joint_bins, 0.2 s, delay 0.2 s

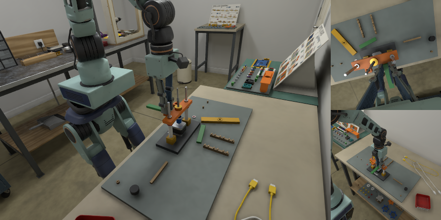R joints 26 14 23 122 -8 45 2, 417 -36 152, 1 0 -100, -1 -100 0, 17. Torso joints 399. Base. Camera 714 -480 475, -48 70 -53, 85 53 -7

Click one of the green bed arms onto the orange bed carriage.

128 128 128 128 128 128 128 59 128 128 128 128
